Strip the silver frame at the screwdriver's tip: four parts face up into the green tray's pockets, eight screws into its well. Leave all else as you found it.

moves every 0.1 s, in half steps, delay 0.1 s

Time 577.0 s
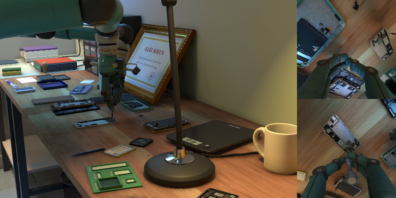C514 R467580557500600500534500594004t500490645i512510646m488512645e470504485 L466587595481595477467472410000t500506645i512496646m488497646e405526628

R503500504502604500500t500518491i500491497m500482492e499494504
R503500504502606500500t500520490i500489496m500480491
R501500504500606500500t500521489i500488495m500479490
R500500502500606500500e499492504
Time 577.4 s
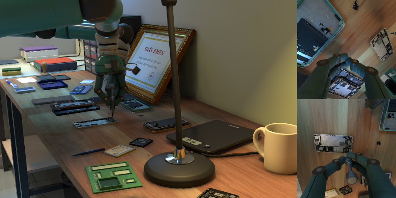C514 R467580558500600500594500535004t500490645i512509646m488512645e469503486 L466587595481595477467472410000t500506645i512496646m488497646e405526628

R502500502500606500500
R504498499502606500500
R504500499502606500500e498490502
R504500499500606500500
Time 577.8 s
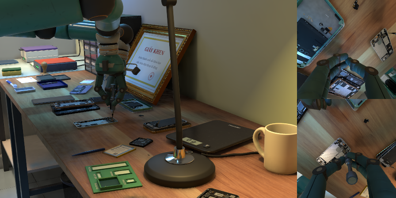C514 R468580558500600500591500459003t500490645i512509646m488512645e469501486 L466587595481595477466472410000t500506645i512496646m488497646e405526629

R502500502500598500500
R502506500500562500500
R502510500
R500512498500504500500t500519490i500490496m500481491
